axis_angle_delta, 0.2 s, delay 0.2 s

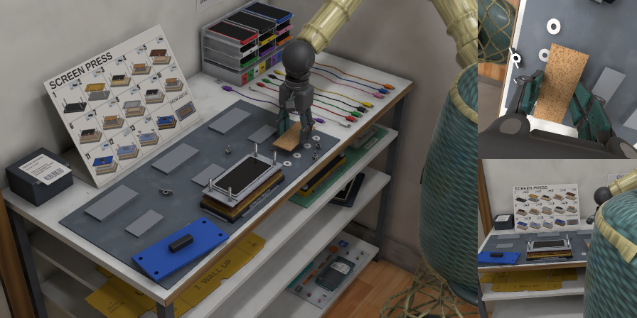R 577 -151 47, 0 0 -100, 99 -17 0, 57. Base. Camera 80 1346 1107, 33 -74 -59, -91 -40 0

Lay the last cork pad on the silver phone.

position: 0.8 5.4 6.8; rotation: 0.06 -0.06 -1.00 1.0; gripper: 4.7
base: 0.0 0.0 0.0
